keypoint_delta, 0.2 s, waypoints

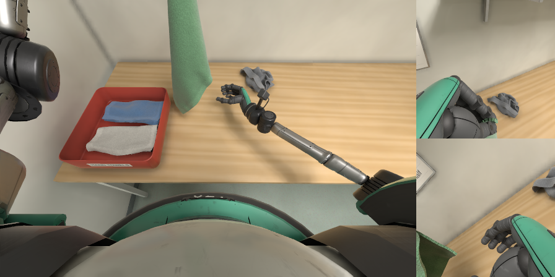R 58 418 454, -92 19 34, 35 1 94, 50, tips 15 14 124, 21 79 125, 4 79 126, -13 80 122, -28 82 110. L -62 30 473, 63 76 -16, -25 1 -97, 0, tips 15 -36 126, 21 -50 125, 4 -50 127, -12 -47 122, -28 -49 109. Base. Head 0 57. Camera 1354, 0 87 49, 100 0 0

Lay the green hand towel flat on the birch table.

R496497495501499508500498499t500499500i500499500m500500500r500500500 L500500500t502481493i499509497m501507497r500499500l500500500 B500500500
